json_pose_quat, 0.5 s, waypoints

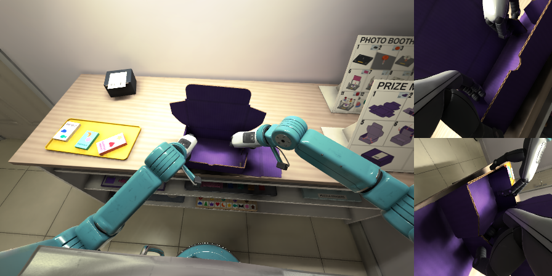R 513 -95 28, 44 -8 -89, 6 100 -6, 0, tips 17 36 107, 20 50 108, 6 45 61. L 446 102 38, 14 18 -97, -95 29 -8, 68, tips 15 -6 124, 21 -88 125, 4 -90 125. Base. Head 5 54. Camera 150 5 563, 58 5 -81, 8 -100 0
{"right": {"position": [0.513, -0.095, 0.028], "rotation": [0.229, 0.023, 0.972, -0.038], "gripper": 0.000, "thumb": [0.017, 0.036, 0.107], "index": [0.020, 0.050, 0.108], "middle": [0.006, 0.045, 0.061]}, "left": {"position": [0.446, 0.102, 0.038], "rotation": [0.110, -0.595, 0.796, 0.030], "gripper": 0.068, "thumb": [0.015, -0.006, 0.124], "index": [0.021, -0.088, 0.125], "middle": [0.004, -0.090, 0.125]}, "base": [0.000, 0.000, 0.000], "head": [0.079, 0.948]}

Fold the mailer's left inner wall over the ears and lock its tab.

{"right": {"position": [0.511, -0.096, 0.017], "rotation": [0.224, 0.022, 0.974, -0.040], "thumb": [0.021, 0.060, 0.092], "index": [0.023, 0.031, 0.092], "middle": [0.007, 0.045, 0.063]}, "left": {"position": [0.449, 0.115, 0.040], "rotation": [0.057, -0.477, 0.877, 0.006], "gripper": 0.067, "index": [0.021, -0.087, 0.125], "middle": [0.004, -0.087, 0.125]}, "head": [0.078, 0.949]}
